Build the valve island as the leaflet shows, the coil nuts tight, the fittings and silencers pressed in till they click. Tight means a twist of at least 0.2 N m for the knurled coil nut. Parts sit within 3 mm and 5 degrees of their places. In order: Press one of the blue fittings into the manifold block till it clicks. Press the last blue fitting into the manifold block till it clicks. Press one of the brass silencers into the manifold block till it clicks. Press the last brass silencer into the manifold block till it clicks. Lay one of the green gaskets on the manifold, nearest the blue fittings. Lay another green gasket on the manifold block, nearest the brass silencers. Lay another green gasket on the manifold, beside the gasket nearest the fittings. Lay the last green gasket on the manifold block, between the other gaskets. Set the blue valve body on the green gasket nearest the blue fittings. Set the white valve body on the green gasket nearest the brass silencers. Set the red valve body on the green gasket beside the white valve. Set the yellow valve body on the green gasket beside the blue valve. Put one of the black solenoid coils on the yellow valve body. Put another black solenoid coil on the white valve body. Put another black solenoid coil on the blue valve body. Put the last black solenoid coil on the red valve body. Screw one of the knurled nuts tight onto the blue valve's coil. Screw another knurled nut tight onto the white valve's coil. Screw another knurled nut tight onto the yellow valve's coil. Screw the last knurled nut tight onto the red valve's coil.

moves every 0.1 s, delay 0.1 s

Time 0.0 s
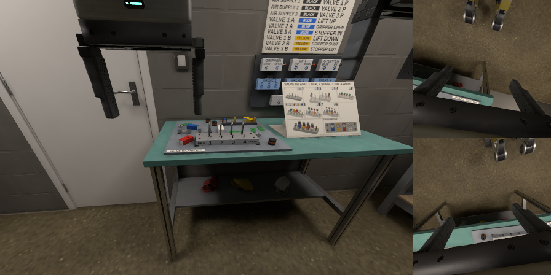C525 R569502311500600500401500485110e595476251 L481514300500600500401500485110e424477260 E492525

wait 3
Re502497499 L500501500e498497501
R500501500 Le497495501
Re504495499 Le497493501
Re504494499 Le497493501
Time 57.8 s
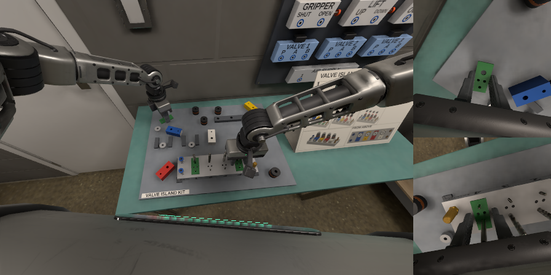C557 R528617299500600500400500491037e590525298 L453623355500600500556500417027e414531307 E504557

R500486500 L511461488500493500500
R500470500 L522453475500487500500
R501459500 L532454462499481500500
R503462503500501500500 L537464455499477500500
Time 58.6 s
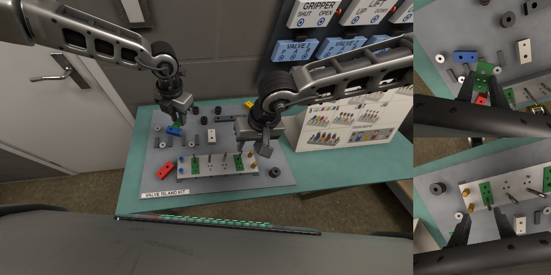C557 R535597307500600500400500494044e599513291 L480597324500600500592500461027e418508306 E504557

R539501543500504499500 L541501452499475500500
R540505545500504499500 L540501452500475500500
R539510544500504500500 L537501455500476499500
R537519541501504500500 L529502466499481499500
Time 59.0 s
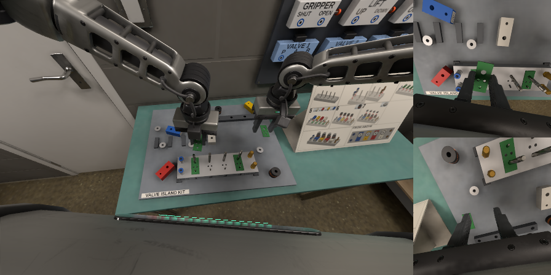C557 R550599324500600499400500499044e604514287 L495597306499600500600501492027e431505309 E504557

R533528536501504500500 L520502477499487500500
R523531526 L510502488500493500500
R512529515501501499500
R504520507
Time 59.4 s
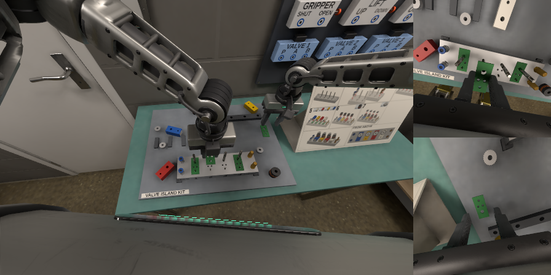C557 R563612338500600500400500504044e604524288 L502598297500600500600500509027e442505310 E504557

R501511502
R500505500
hold
L500500500
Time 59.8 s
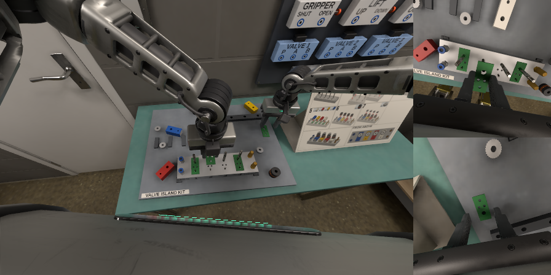C557 R563615339500600500400500504044e603525289 L502598297500600500600500509027e442505310 E504557

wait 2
R500501500 L501502500
R500504500499499500500 L501504500
R500510501499496500500e496503504 L500505500
R500515502500494500500e495504503 L499507500
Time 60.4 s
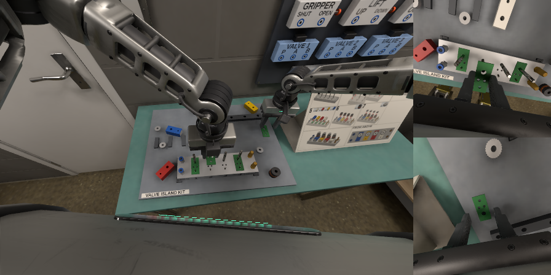C557 R563616339500600500400500503044e602526290 L502599297500600500600500509027e443506311 E504557

R500517501 L499509500
R500516500 L500512500
R500511500 L501518499
R500506500 L500524500
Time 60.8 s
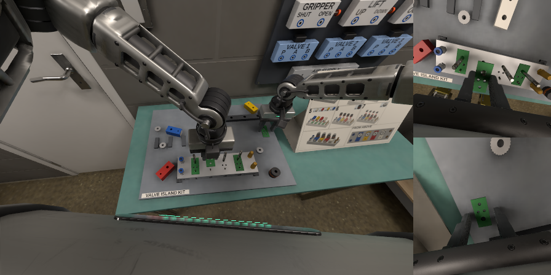C557 R563623339500600500400500498044e601529291 L502603297500600500600500509027e444508311 E504557

L500525500
R500501500500500500460 L500522500
R500501500500500500460 L500517500
R501501500500500500468 L500512500
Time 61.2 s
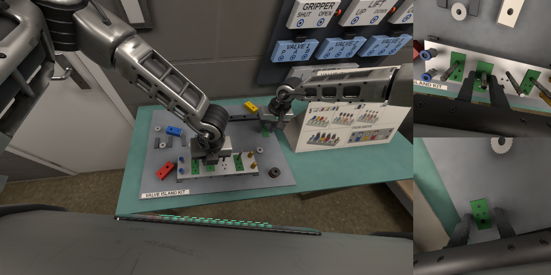C557 R563624339500600500400500498027e600530291 L502614297500600500600500509027e447516313 E504557

L500508500
L500506500
hold
hold
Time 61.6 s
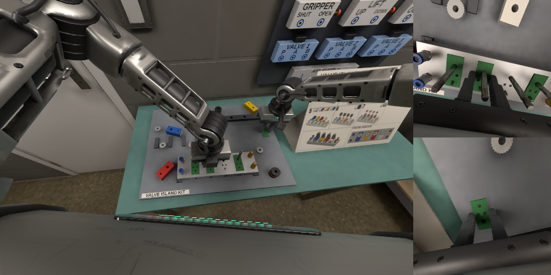C557 R563624339500600500400500498027e600530291 L502617297500600500600500509027e448518313 E504557

hold
hold
L500502500500500500510
hold
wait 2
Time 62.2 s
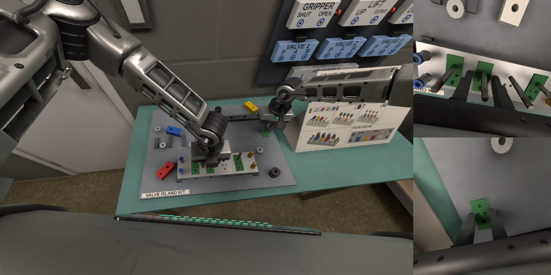C557 R563624339500600500400500498027e600530291 L502617297500600500600500509037e448518313 E504557

L500498501
L500492501e499491499
R500498500 L500477500e496481497
R500494500 L501461500e488473496
R497483498 L499458502500502500500e484473495
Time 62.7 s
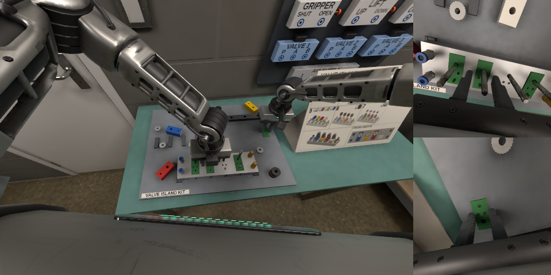C557 R563623339500600500400500498027e601530291 L502612297500600500600500509037e447514312 E504557

R491471493 L495468504500507500500e485479495
R480463484500499500500 L488481511500517500509
R467460473500498500500 L480492521500530500500
R458462466499498500500 L473499528499540500500
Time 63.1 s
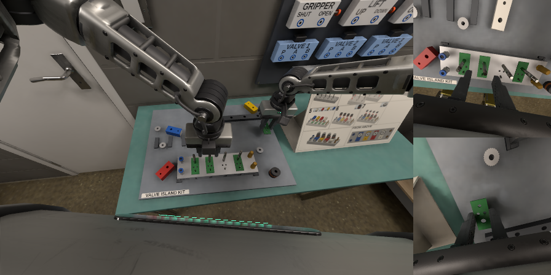C557 R557610334500600500400500497027e603521289 L499598301500600500599500490046e436505310 E504557

R455466462499498500500 L470501532500545500500e461514496
R454474460e485481508 L469501533500547500500e461516495
R453486460499498500500e478486513 L468502534501548500500e467511493
R453495461 L468505533501549500500
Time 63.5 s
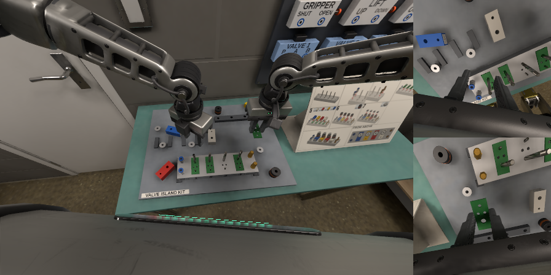C557 R540598319500600500400500495027e600514290 L487598313500600499577499437046e423509309 E504557

R455500462500498501500 L468511533500548501500
R459501465500498501500 L469517533500547501500
R468502473 L470521531501546500500
R479502482 L473523527501541500500
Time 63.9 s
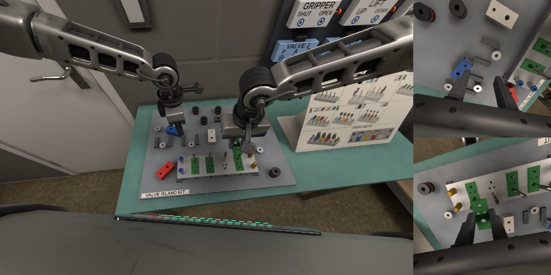C557 R521596303500600500400500492027e587512298 L473602327500600499516499401046e413515306 E504557

R490502491 L482522519500529500500e497511500
R497502497 L490518511500516500500
R500502500 L497510505501507500500
L499505501
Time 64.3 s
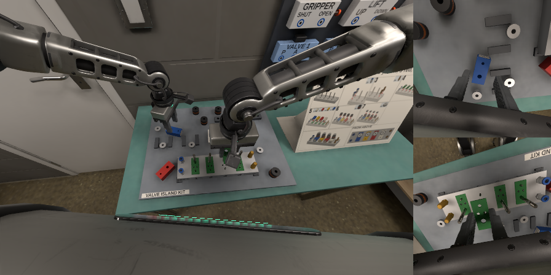C557 R515598298500600500400500492027e581513301 L465612336500600499471499404046e410521305 E504557

hold
hold
R500501500500499500500 L500502500
R500503500 L500504500
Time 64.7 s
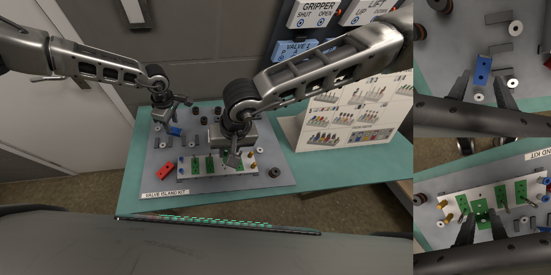C557 R515598298500600500400500492027e581513301 L465613336500600500470500405046e410521305 E504557

R500505500 L501509500500499500500
R500507500 L501514500500497500500
R500509500 L500517500
R500512500 L500516500
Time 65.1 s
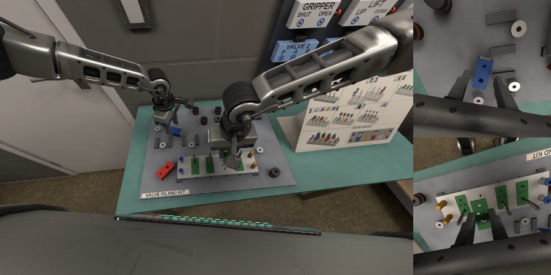C557 R515600298500600500400500491027e581515301 L465617336500600500472500404046e411523306 E504557

R500518500 L500511500
R500524500 L500505500
R500525500 L500502500
R500522500e493510503 L500501500500500500460
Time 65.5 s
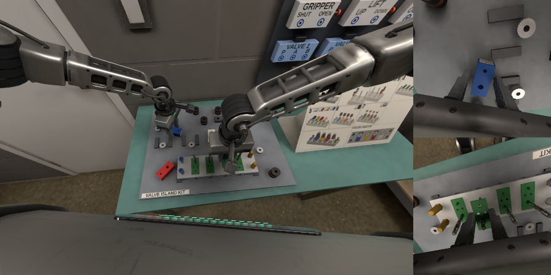C557 R515608298500600500400500491027e579520302 L465622336500600500473500404046e412526306 E504557

R500517500e495508502 L500500500500500500460
R500512500 L500500500500500500471
R500508500
R500506500
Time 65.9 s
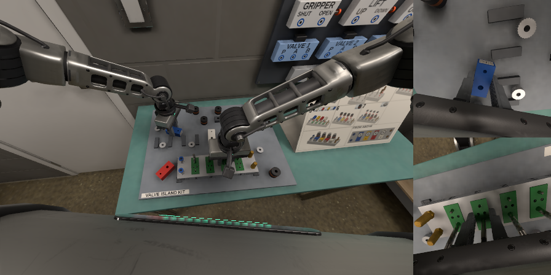C557 R515615298500600500400500491027e577524303 L465622336500600500473500404029e412526306 E504557

hold
hold
hold
R500501500500500500510
hold
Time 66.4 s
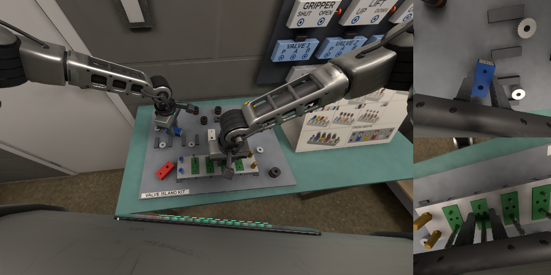C557 R515617298500600500400500491027e577525303 L465622336500600500473500404029e412526307 E504557

hold
hold
R500497500
R500490500
R500475500
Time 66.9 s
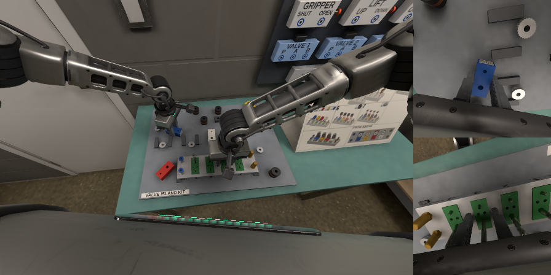C557 R515616298500600500400500491037e577523303 L465622336500600500473500404029e412526306 E504557

R500459500
R502457501500502500500 L500498500
R505470504500505500500 L500496500
R513484511499515499500 L501488500
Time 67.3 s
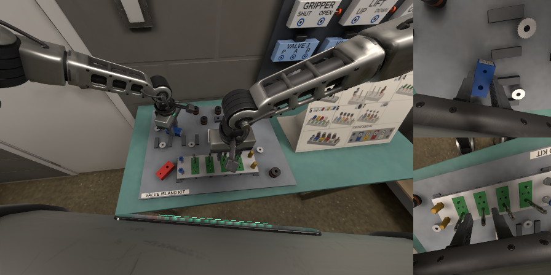C557 R516601298500600500400500492037e581515301 L465621336500600500473500404029e412526306 E504557

R525494519499529499500e523493489 L501477498500502500500
R532499526500541500509 L504467494500505500500
R533500529501548500500 L508461487499510500500
R529500529500552500500 L512460480499518501500e496474495
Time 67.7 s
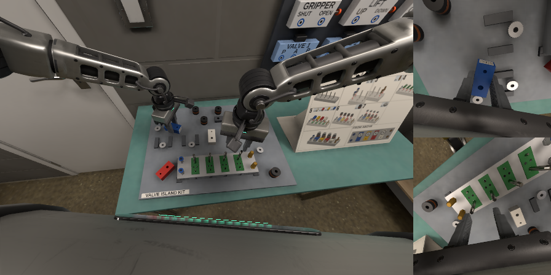C557 R527597307500600500409500541046e593513295 L466610334500600500468500405029e409519305 E504557

R522500527500553500500 L517462471500525501500
R515502525500552499500e503500498 L521471465500529500500
R508503522500552499500e497500502 L523482462499532500500
R501505520501553500500e493503505 L523492461499533500500
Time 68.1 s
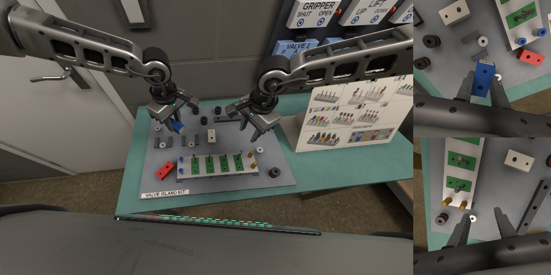C557 R535598318500600499456501590046e596513293 L472597323500600501439500421029e410511304 E504557

R494509518501553500500e489505508 L524498461500533500500
R487512515500552500500e481506512 L523500462500532500500
R479513512500552500500 L521501465499530500500
R472513510501553499500 L518502470499525499500
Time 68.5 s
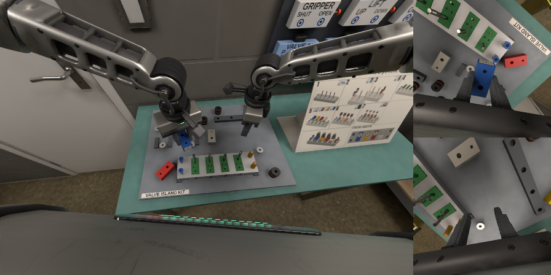C557 R532602326500600499543501590046e588516298 L484595304499600500406499466029e420509307 E504557

R465513508501553499500 L514502477500519499500
R459513506501552500500 L508501486500512500500
R455513503501550500500 L504501493500506500500
R460512501500541500500 L502501498
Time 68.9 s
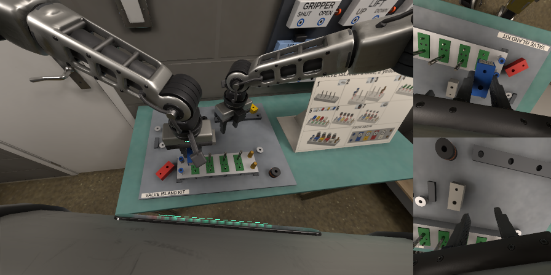C557 R518607329500600500591500541046e577519303 L489595296500600500401500489029e425510309 E504557

R470511500500528500500e473507505 L500501499
R483509499501516501500e483505503 L500501500
R494505500e494502501
R499502500500501500500
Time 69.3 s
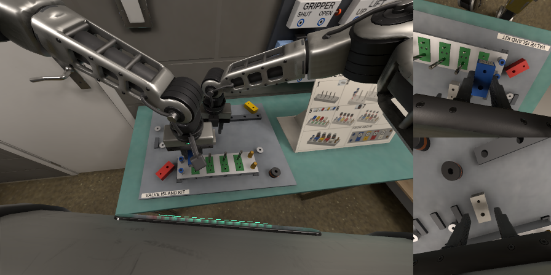C557 R504612329500600500600500496046e564524306 L489596295500600500400500491029e425510309 E504557

R500501500
hold
hold
R500501500 L500501500
R500504500500499500500 L500503500
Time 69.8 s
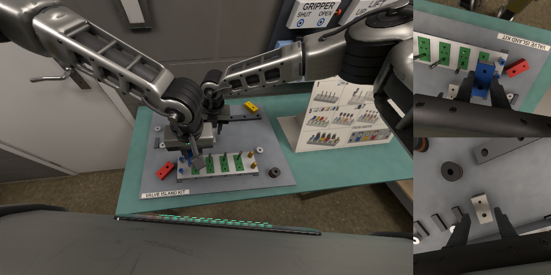C557 R504613329500600500600500496046e563524306 L489596295500600500400500491029e425510309 E504557

R501510499500495500500 L500505500
R501514499500493500500 L500507500
R500516499500495500500 L501509500
R500516500 L501512500
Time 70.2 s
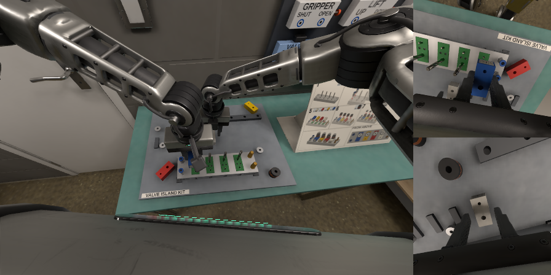C557 R505617329500600500600500502046e563526306 L489598295500600500400500491029e426512310 E504557

R500511500 L500517500
R500506500 L499522500e505510503
L500523500
R501500500500500500460 L500521500
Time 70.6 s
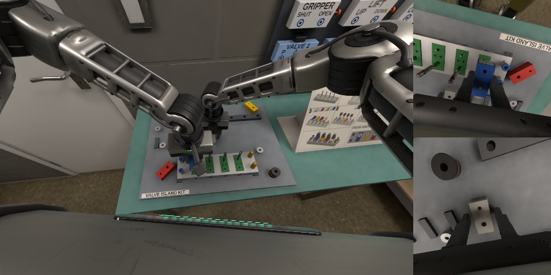C557 R504622329500600500600500503046e562530306 L489606295500600500400500491029e428516311 E504557

R501500500500500500460 L500516499
R500500500500500500460 L500511500
L500507500
L500505500
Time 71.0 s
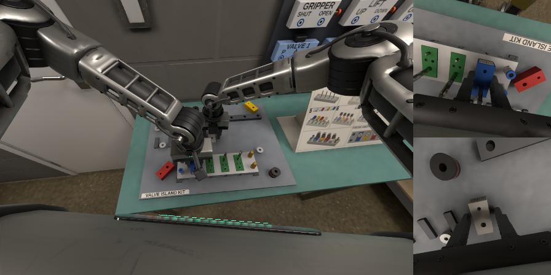C557 R505622329500600500600500503041e562530306 L489613295500600500400500491029e430521312 E504557

R500500500500500500471
hold
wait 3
R500495500 L500502500500500500510
R501489501500499500500 L500501500
